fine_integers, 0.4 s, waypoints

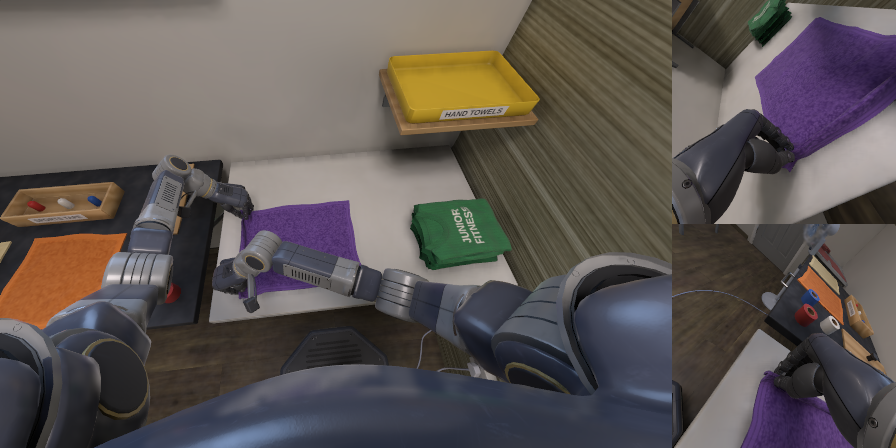R 305 246 835, 0 3 -100, 0 100 3, 0, tips 15 39 125, 21 53 126, 1 52 126, -12 47 122, -28 49 109. L 552 253 833, 1 0 -100, -1 100 0, 0, tips 16 -40 125, 22 -54 127, 6 -50 125, -13 -47 122, -28 -49 109. Base. Head -6 60. Camera 100 -5 1510, 49 -5 -87, -11 -99 0
30512,24646,83492,-40,31380,529,0,1509,3907,12514,2127,5278,12636,89,5238,12587,-1221,4706,12181,-2762,4917,10872,55184,25269,83323,-118,31325,-11,0,1630,-3960,12504,2182,-5391,12662,587,-4967,12544,-1270,-4659,12165,-2759,-4904,10922,0,0,0,-1060,10477

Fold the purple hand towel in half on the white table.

30564,22803,85690,-32,31434,950,0,2175,8630,9620,1831,2501,11183,483,3929,11814,-1219,4754,12175,-2758,4922,10872,55255,23398,85521,-108,31280,307,0,2152,-8567,9689,1841,-2542,11222,484,-3703,11852,-1270,-4652,12166,-2704,-4932,10913,-2,7,4,-1060,10477
